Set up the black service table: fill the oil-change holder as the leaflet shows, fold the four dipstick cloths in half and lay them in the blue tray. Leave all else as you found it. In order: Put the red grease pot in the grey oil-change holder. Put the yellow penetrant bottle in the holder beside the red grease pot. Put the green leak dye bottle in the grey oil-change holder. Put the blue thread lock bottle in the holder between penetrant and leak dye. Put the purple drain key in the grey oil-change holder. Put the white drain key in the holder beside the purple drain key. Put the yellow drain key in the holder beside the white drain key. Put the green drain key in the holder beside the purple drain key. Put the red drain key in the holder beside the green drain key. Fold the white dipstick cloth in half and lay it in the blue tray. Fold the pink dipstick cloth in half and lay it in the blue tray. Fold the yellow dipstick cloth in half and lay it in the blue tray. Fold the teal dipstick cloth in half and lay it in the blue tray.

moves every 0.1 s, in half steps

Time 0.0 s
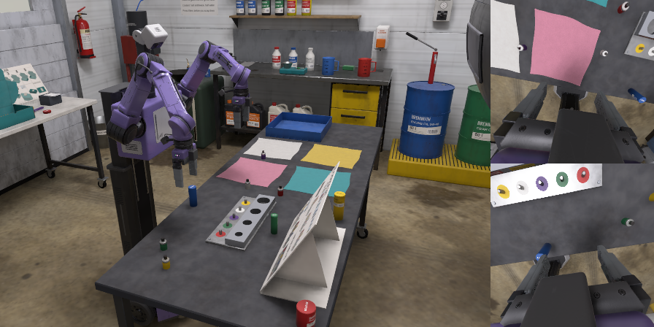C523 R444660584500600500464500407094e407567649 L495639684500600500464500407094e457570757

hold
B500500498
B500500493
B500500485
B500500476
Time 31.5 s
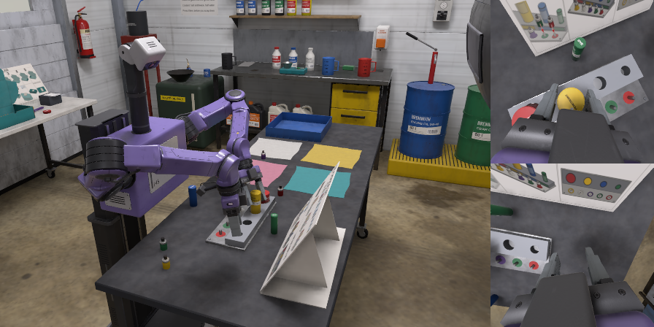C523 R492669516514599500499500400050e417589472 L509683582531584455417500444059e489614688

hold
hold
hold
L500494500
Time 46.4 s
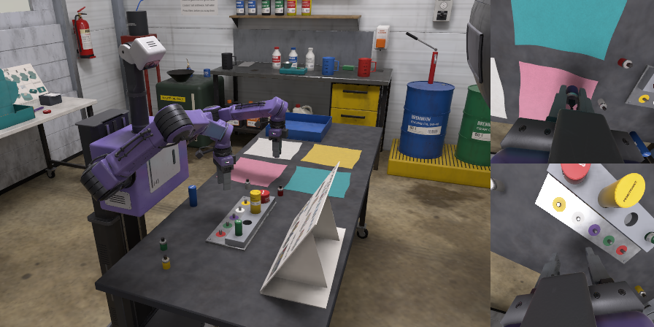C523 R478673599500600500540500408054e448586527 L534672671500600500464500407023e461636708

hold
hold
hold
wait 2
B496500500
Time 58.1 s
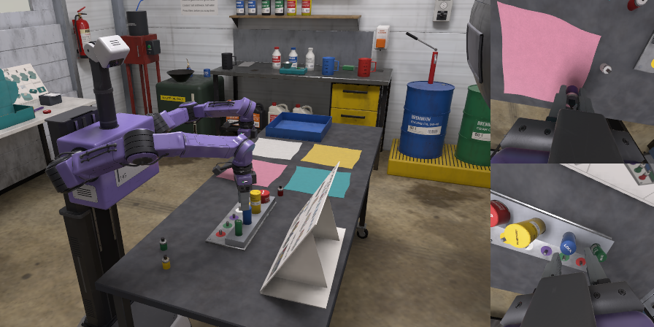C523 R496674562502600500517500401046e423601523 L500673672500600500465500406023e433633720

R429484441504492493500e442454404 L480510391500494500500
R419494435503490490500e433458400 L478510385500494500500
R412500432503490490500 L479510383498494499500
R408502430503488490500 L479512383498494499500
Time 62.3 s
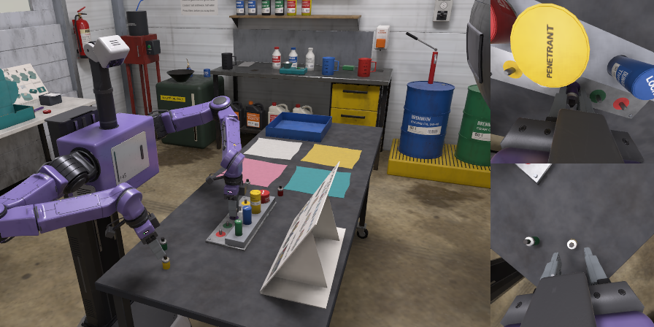C523 R430685512529594517548500412046e337632469 L487695584499600501477501403023e475615662

L500510500
L500510500
L500508500
L498508499
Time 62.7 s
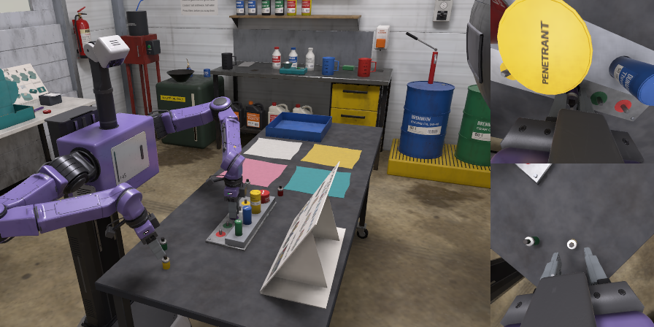C523 R430685512529594517548500412046e337632469 L487697584499600501477501403023e475616662

L498506499
L498506499
L500508500
L500500500
hold
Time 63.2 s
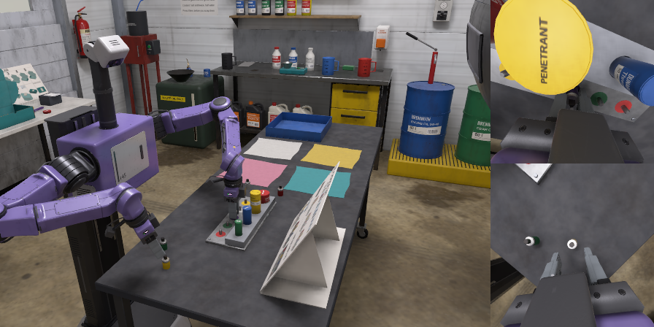C523 R430685512530594517548500412046e337631469 L487697584500600501477501403023e475616662

hold
hold
hold
hold
L500500500500500500517
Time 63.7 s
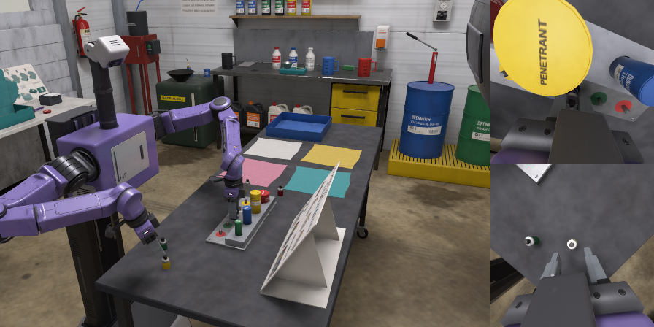C523 R430685512529594517548500412046e337632469 L487697584499600501477501403026e475616662

hold
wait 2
L500496500
R502502501 L497488501
R502506501 L498470504
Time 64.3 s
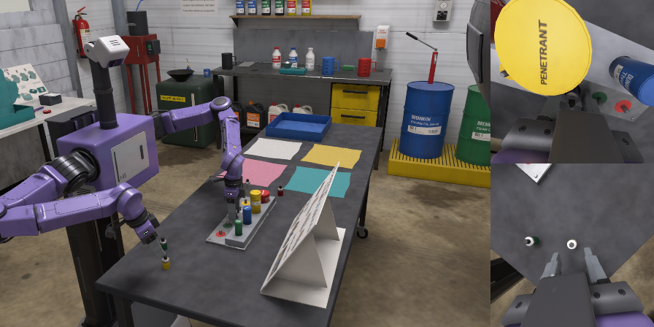C523 R430685512529594517548500412046e337631469 L487697584499600501477501403040e475615662

R504512502 L498450508
R505516503 L501436516
R504518505 L503436529e487474538
R506518505 L506446548500502500500e484484557
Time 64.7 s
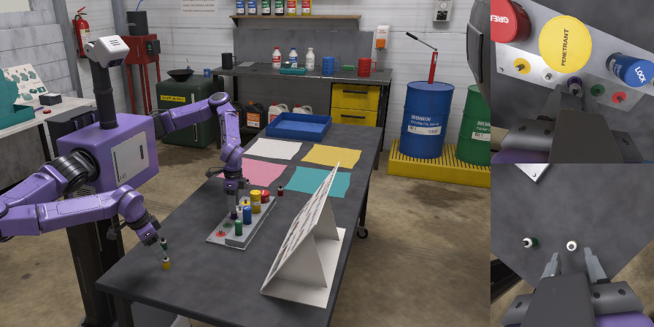C523 R431687512529594517548501412046e338630469 L487688586499600501477500403040e473611665

R506518505 L512464572500504500500e481498576
R507518504 L517478592500506500500e474504590
R507518504 L521490608500508500500e468516601
R507518504500500500497 L522496618500508500503
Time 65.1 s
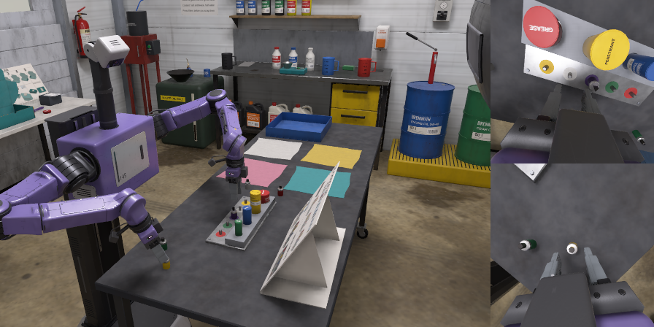C523 R432691513529594517548501412046e340628468 L489683599500600500474500403040e470611678

R505518503 L523500620500508500500
R505518503 L524502623500508500500
R505518503 L524502623500508500500
R507518504 L524502623502508501500
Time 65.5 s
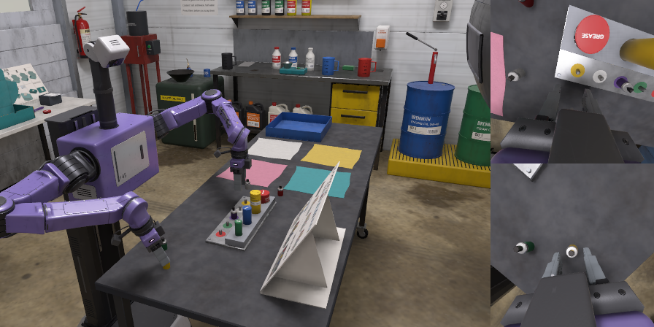C523 R433693513529594517548501412043e343625468 L493683616500600499470499404043e462615695

R507518504 L525502621502508501500e438542580
R506518505 L523506616503508499500
R505518503 L523510609501506498500
R505516503499500497500 L521514594501506498500
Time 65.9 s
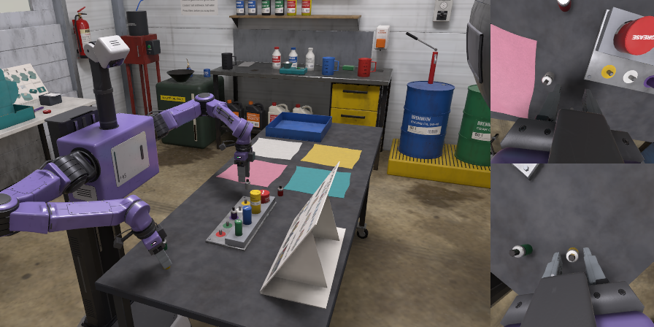C523 R434696514529594517548501412043e345624467 L497684637500600499466499406043e452622708

R505516503 L519516575
R505514503 L514518555502502501500
R504510502 L511516535
R502506501 L507512522
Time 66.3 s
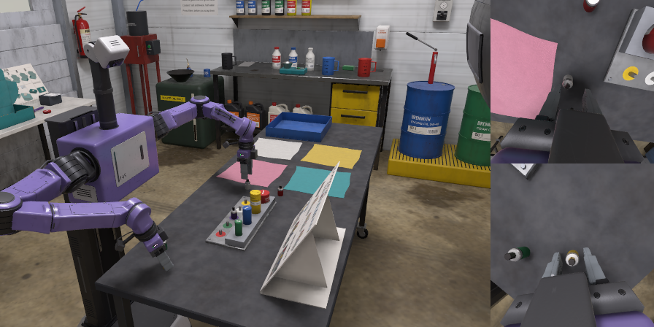C523 R435699514530594516548500412043e347623467 L500687647500600499464499407043e446626712

R500504500
R500502500
hold
R500500500500500500460
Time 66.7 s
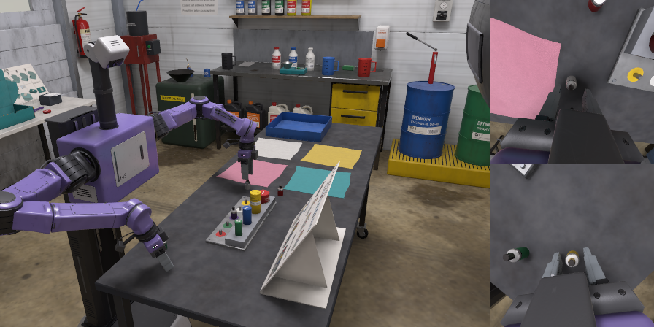C523 R435699514530594516548500412043e348622467 L500687649500600500464500407043e446626713

R500500500500500500460
R500500500500500500477
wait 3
L500506500
L500516500
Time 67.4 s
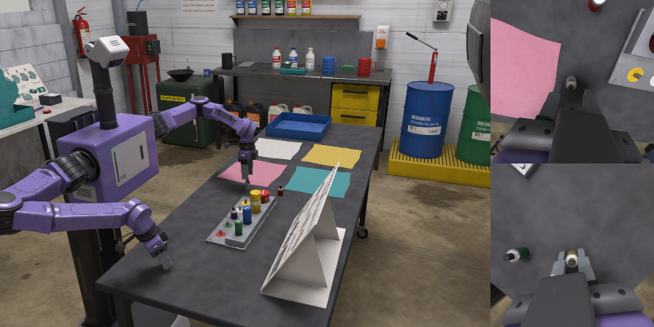C523 R435699514530594516548500412023e348622467 L500687649500600500464500407043e446626712

L499534502
L501548503500500500497
L501556503
L501554503
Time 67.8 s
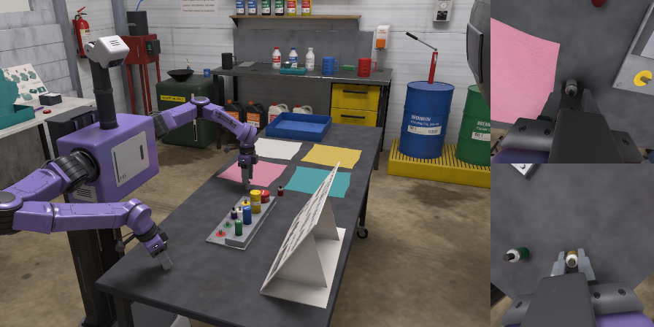C523 R435699514530594516548500412023e348622467 L500693649500600500464500407040e446627712

L501542503
L499530502
hold
hold
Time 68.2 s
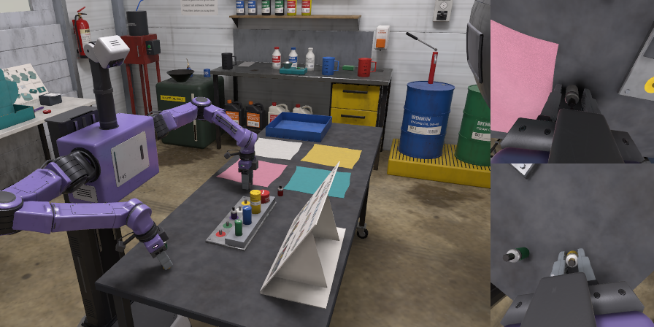C523 R435699514530594516548500412023e348622467 L500699649500600500464500407040e447627712

L500502500500502500500
L500500500500502500460
hold
hold
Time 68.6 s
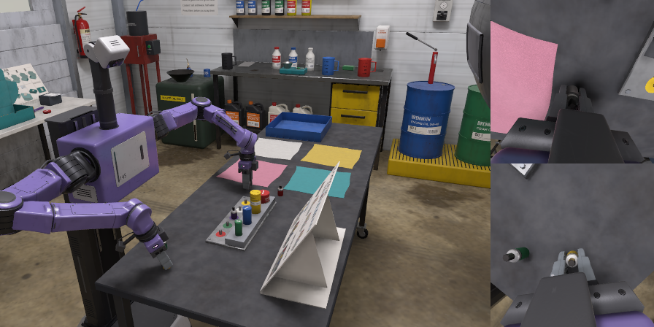C523 R435699514530594516548500412023e348622467 L500700649500600500464500407023e447627712

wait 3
R500492500 L501488498
R502484501 L500474496
R507468504 L498450487
R511454506 L495432475500502500500
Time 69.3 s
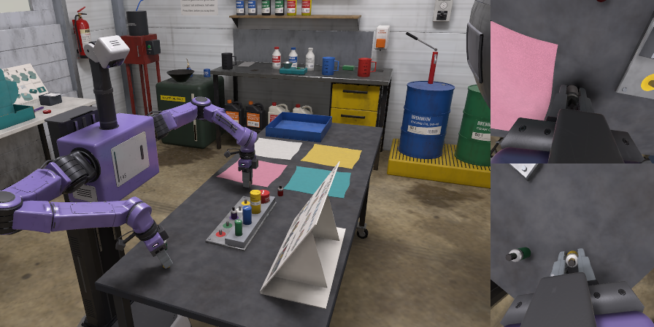C523 R435697514530594516548500412023e347622467 L500697648500600500464500407023e447627712

R516444508 L494432456500504500500
R519444512 L490444436500506500500
R522450518 L487464417500508500500e547472457
R526456525 L485478400500510500500
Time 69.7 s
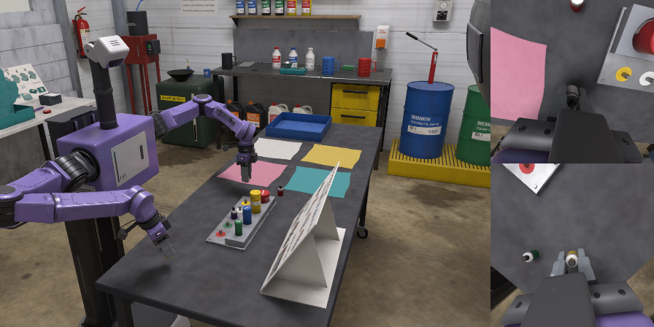C523 R438689516530594516548500412023e350617468 L499687640500600500461500408023e451622708

R528464533 L483488390500512500500
R532470539 L481494384500512500500
R533476544 L482494383500512500500
R536480548e565454518 L481496384497510501500e556474414
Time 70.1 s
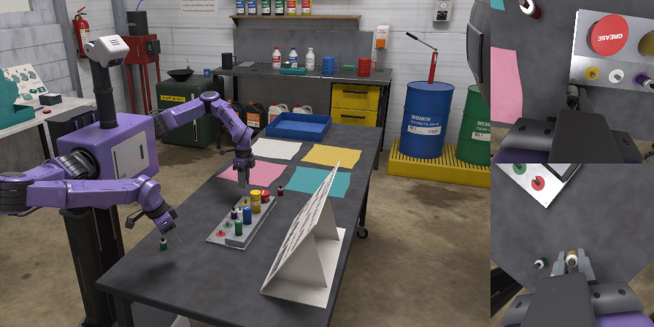C523 R443683522530594516548500412023e358608469 L496685622500600501455501411023e461617696

R537484551e569458520 L482500387497510501500e547480414
R538486553e569462524 L484504397497510501500e542488418
R539486554e569462527 L487510412498508499500e534492425
R539486556e568466531 L489516429498506499500e527498440
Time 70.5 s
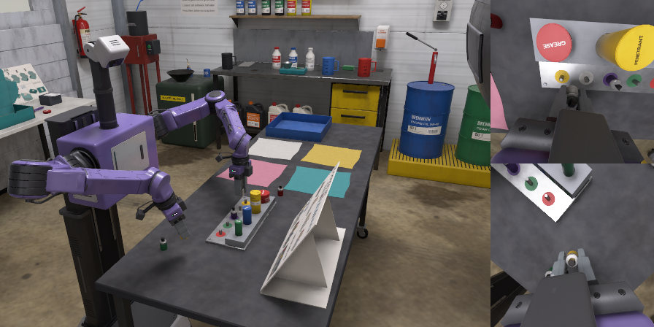C523 R449681530530594516548500412023e370601473 L493686605500600500450500413023e469614683

R536488552e561470530 L494522452
R531490548e553476528 L498524470
R525492535500500500500 L499522484500502500500
R517494524 L500516491
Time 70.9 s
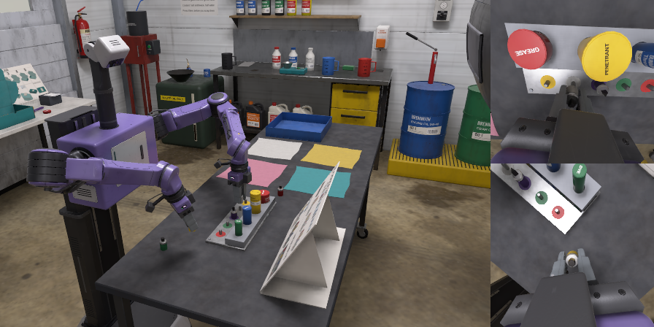C523 R455679538530594516548500412023e379597478 L493690598500600500449500414023e471614677

hold
hold
R499498502
L500500500
hold
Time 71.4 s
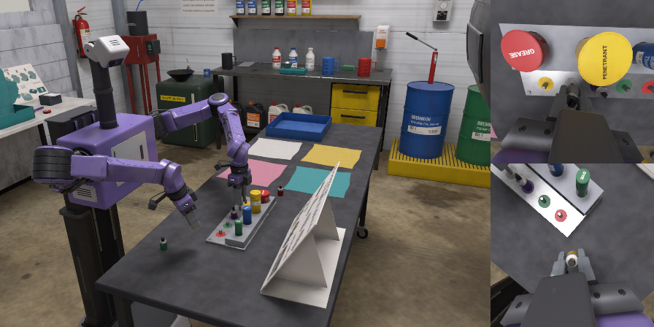C523 R456679539530594516548500412023e381596479 L493691597500600500449500414023e472615676

hold
hold
L497504501498500499500
L496506500
L497508501
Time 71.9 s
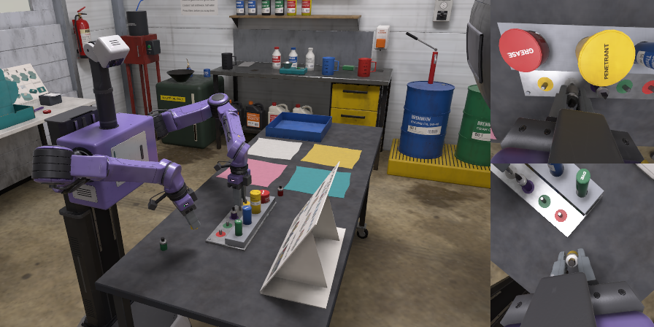C523 R456679539530594516548500412023e381596479 L492692597500600499448500414023e472615676

L497508501
L500508500
L500510500
L500510500
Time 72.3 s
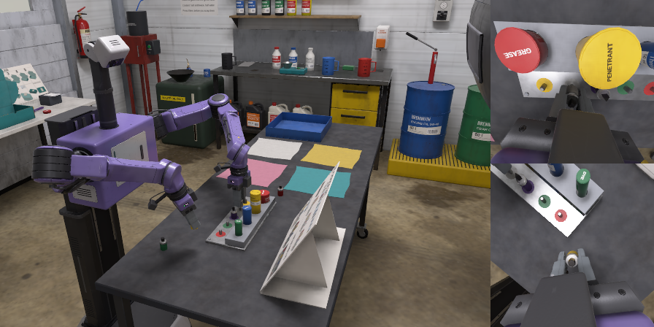C523 R456679539530594516548500412023e381596479 L492693597500600499449499414023e472616676

L500512500
L500512500
L500514500
L500512500
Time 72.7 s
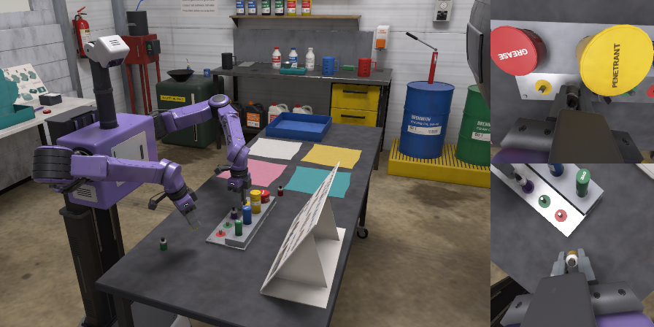C523 R456679539530594516548500412023e381596479 L492695597500600499449500414023e472616676

L500512500
L499510502
L499510502
L499508502
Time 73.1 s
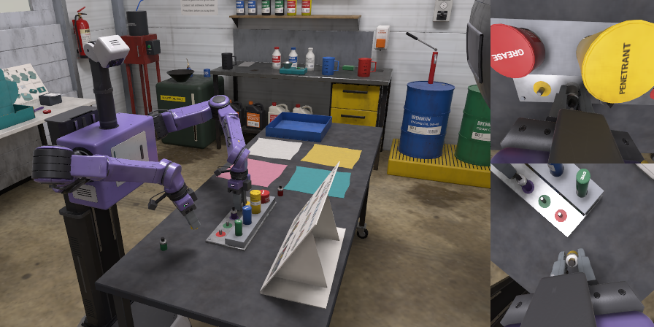C523 R456679539530594516548500412023e381596479 L492697598500600499449499414023e472617675

L500508500
L498506499
L498506499
L498508499
L500500500
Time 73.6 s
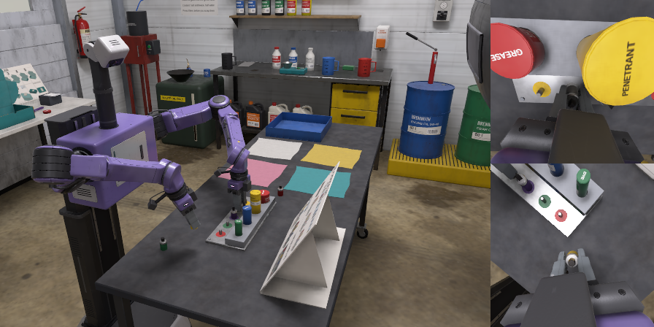C523 R456679540530594516548500412023e381596479 L492697598500600499449500414023e472617675

hold
hold
hold
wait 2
L500500500500500500515
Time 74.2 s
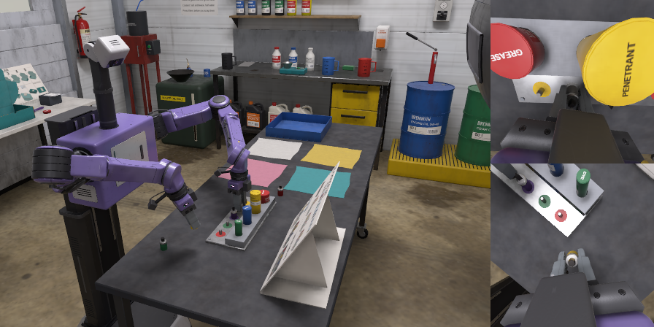C523 R456679539530594516548500412023e381596479 L492697598500600499449499414023e472617675

hold
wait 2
L498498499
R501500503 L498490499
R503500506 L497478501
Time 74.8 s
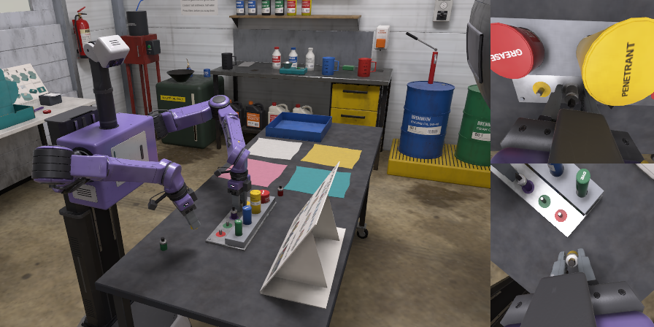C523 R456679540530594516548500412023e381596479 L492697597500600499449499414038e472617675

R507500513 L498460504
R510498519 L501444507
R513498527 L504438513
R517498536 L509440522e486484527
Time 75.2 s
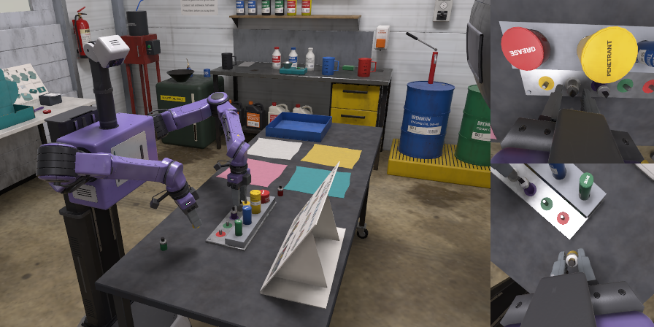C523 R457679542530594516548500412023e384595481 L492690598500600499449499414038e471613677

R526500550 L515450537
R535500563 L522460552500500500503
R543502581e573488558 L530472568
R550500594e579490568 L535478579
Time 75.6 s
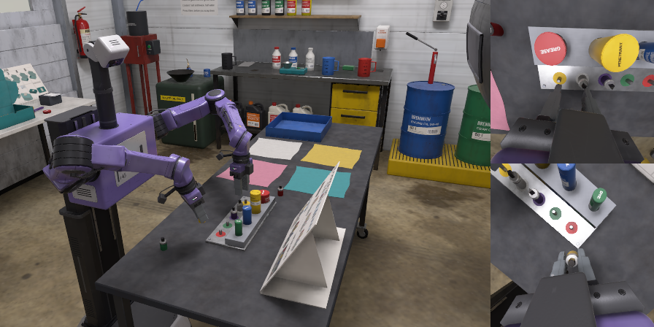C523 R462679551530594516548500412023e393592488 L495682605500600499449499414041e468612684

R552500604e584496577 L540484588502500501500
R557500608501500498500e582498585 L542486592
R556500610e577502590 L544490593
R557502611e572508591 L546490594502500501503
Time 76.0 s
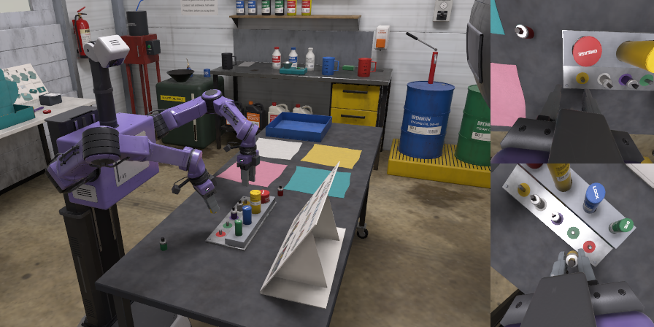C523 R470679566530594516548500412023e406591501 L501680618500600499448499414041e463615693

R557502611e567514593 L547490592
R557500611e561520595 L551492589
R557500611e556526597 L555494585
R558502609e551532596 L562496580
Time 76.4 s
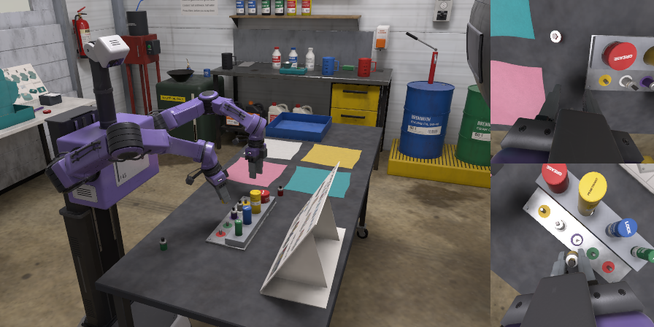C523 R480680586530594516548500412023e417594516 L510679634500600499448499414044e458617700

R562504606e547540596 L569496576
R563510600e542546596 L573498572
R563516591e535552593 L577498569
R559522578e530556585 L578498567
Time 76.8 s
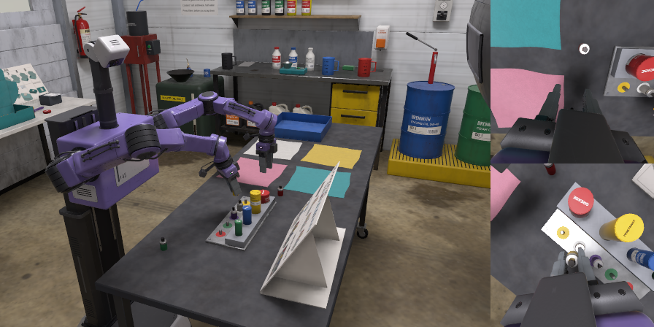C523 R490681603529594516548500412023e424601532 L522678646499600499448499414044e458618700

R550530560e522556570 L580500567
R540534541 L580498564
R526536525 L573500558
R517532511 L562498550
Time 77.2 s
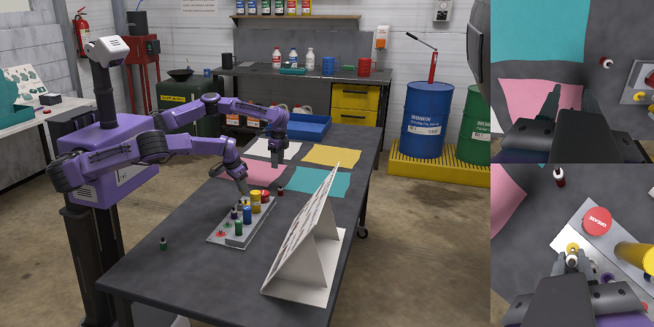C523 R497687611530594516548500412023e428610542 L535678657499600500448499414044e461619697

R509524505 L546498537
R504516500 L530498525
L516498513
L506500505501500498500
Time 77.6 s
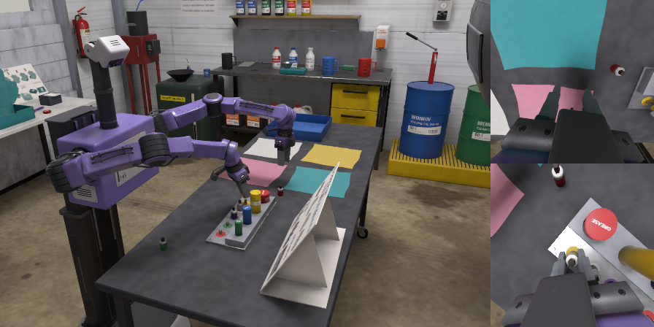C523 R499690612530594516548500412023e428612544 L541678662499600500448499414044e463619694

L502500501
hold
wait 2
R500502500
R500506500
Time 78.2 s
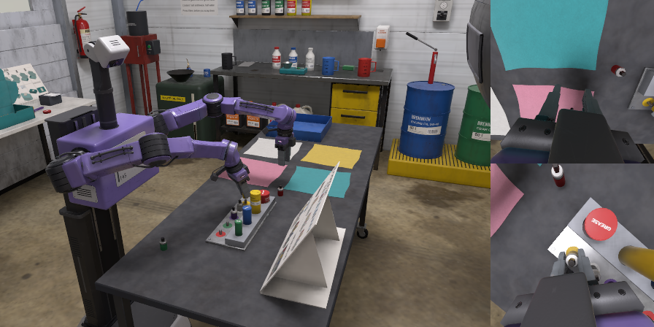C523 R499690612530594516548500412023e428612544 L541678662500600500448500414044e463619694

R500508500
R498508499
R498508499
R498508499
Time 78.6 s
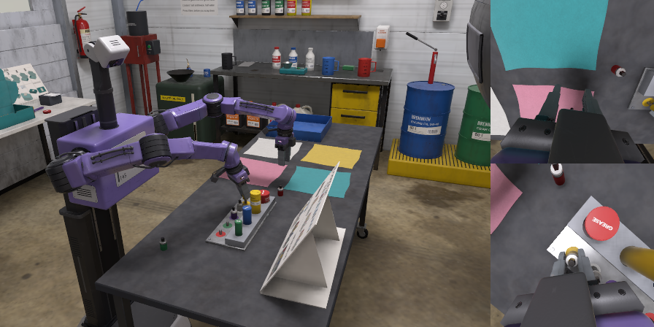C523 R499691612530594516548500412023e428613544 L541678662500600500448500414044e463619694

R500510500
R500512500
R500512500
R500512500
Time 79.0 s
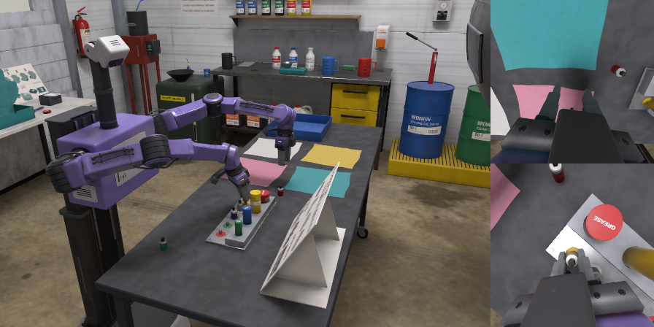C523 R499694612530594516548500412023e429614544 L541678662500600500448500414044e463619694

R500512500
R500512500
R500512500
R500510500
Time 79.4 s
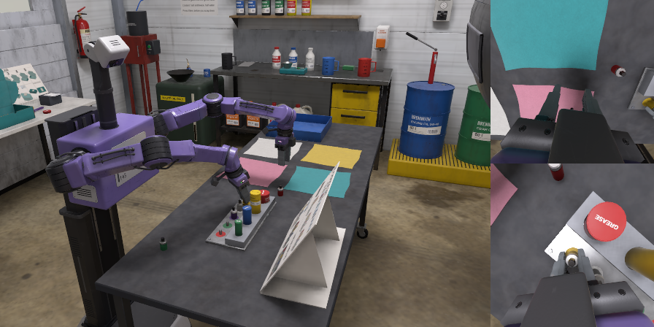C523 R499696612530594516548500412023e429615545 L541678662500600500448500414044e463619694

R498508499
R498508499
R498508499
hold
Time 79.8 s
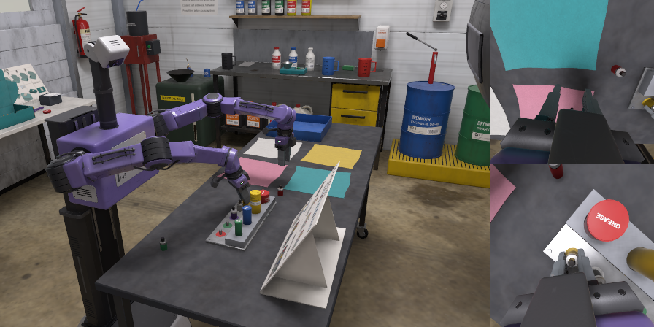C523 R499697612530594516548500412023e429615545 L541678662500600500448500414044e463619694

R500506500
R500508500
R500500500
hold
hold
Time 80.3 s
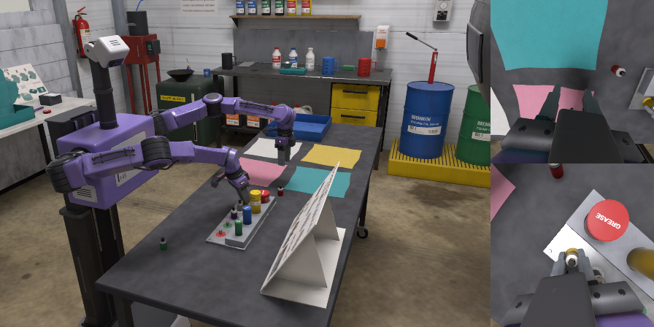C523 R499697612530594516548500412023e429615545 L541678662500600500448500414044e463619694

hold
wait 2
R500500500500500500515
hold
hold
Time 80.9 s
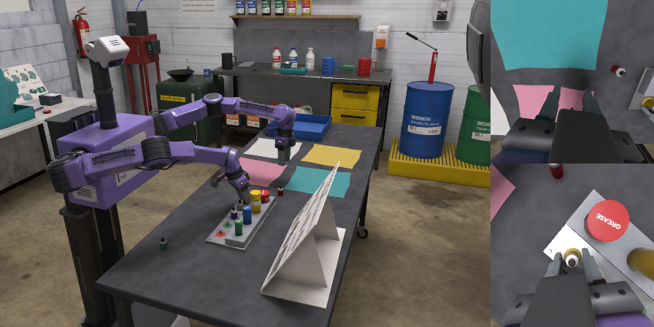C523 R499697612530594516548500412038e429615545 L541678662500600500448500414044e463619694

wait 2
R498492499
R496480498 L499500497
R495458497 L499500493
R492436494 L497500489
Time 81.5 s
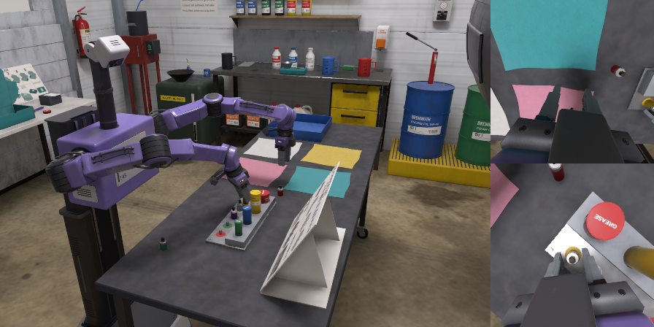C523 R498695612530594516548500412038e428614544 L541678662500600500448500414044e464619693

R485426485500502500500 L496498487
R476430476499504502500 L497498485
R459444463497506505500e482444457 L498498483
R444458448496508507503e477442445 L497500480
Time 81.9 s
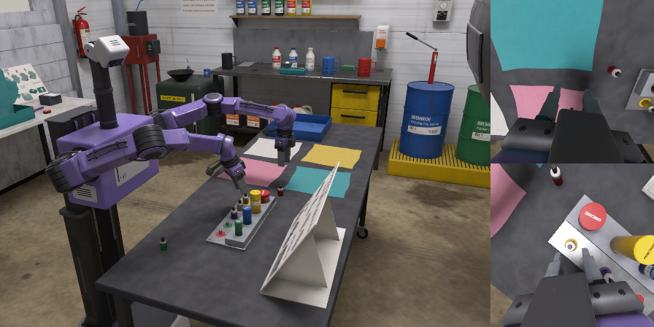C523 R495683609530594515547499412038e426605540 L541678660500600500448500414044e464618693

R429472432497510510500e471442433 L495502475
R418482419496512512500e464440430 L493502469
R410490413495514513500e460442430 L493502462
R406494408495516513500e455444430 L491502457
